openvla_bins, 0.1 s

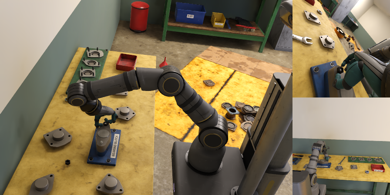R -157 109 1143, -7 80 60, 88 -23 41, 15, tips 14 20 91, 14 59 91, 5 36 62. Base. Camera 836, 11 -81 -58

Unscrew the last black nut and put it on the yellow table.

128 128 128 128 128 128 28 128 130 128 128 126 128 128 128 128 128 128 128
